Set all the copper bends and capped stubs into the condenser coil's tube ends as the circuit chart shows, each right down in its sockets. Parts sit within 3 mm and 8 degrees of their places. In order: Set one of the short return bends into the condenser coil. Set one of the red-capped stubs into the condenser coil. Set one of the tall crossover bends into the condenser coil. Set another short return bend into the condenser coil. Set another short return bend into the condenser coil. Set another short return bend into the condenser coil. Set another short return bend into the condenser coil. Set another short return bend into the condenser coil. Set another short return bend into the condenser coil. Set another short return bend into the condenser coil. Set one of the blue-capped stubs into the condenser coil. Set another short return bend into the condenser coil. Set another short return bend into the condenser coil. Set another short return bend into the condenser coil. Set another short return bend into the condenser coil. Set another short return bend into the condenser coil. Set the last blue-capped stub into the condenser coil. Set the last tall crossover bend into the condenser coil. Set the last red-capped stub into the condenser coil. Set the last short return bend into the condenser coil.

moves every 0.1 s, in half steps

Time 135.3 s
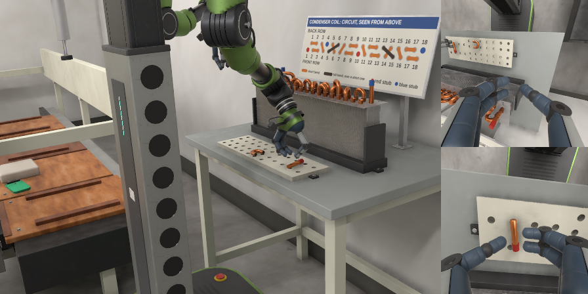C517 R547621595501600501436500577023t500480630i512520630m488519630e502517545 L498561711515595473456531584017t500518646i512483647m488483647e448516642

L499500499
hold
hold
hold
hold
R500500497
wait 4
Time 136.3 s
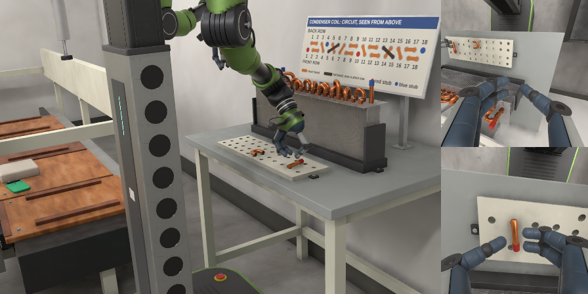C517 R547621595501600501436500577023t500480630i512520630m488519630e502517545 L498561711514595473456531584017t500518646i512483647m488483647e448516642

R500512500
R500522500500502500500
R501530501
R500532500
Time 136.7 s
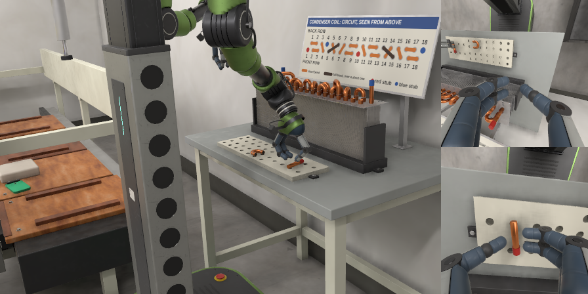C517 R547624595501600501437500577023t500480630i512520630m488519630e503517546 L498561711514595473456531584017t500518646i512483647m488483647e448516642

R500528500
R500524500
R499518499
R499514499
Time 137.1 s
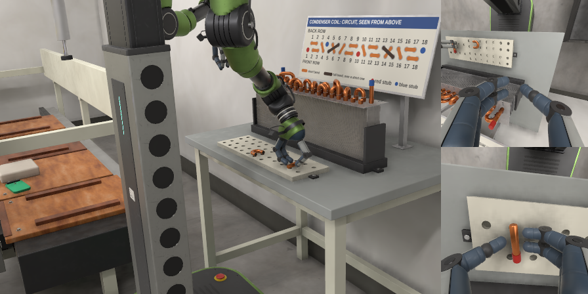C517 R547628595501600501437500578023t500480630i512520630m488519630e504517549 L498561711514595473456531584017t500518646i512483647m488483647e448516642

hold
hold
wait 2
Rt500505500i500496500m500496500
hold
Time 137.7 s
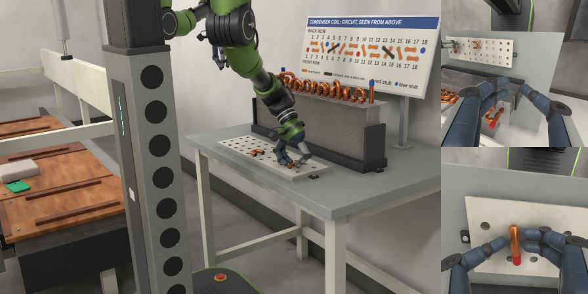C517 R547628595501600501437500578021t500481629i512519630m488519630e505517550 L498561711514595473456531584017t500518646i512483647m488483647e448516642

Rt500505500i500496500m500495500
Rt500505500i500496500m500495500
Rt500505500i500496500m500495500
Rt500505500i500496500m500495500
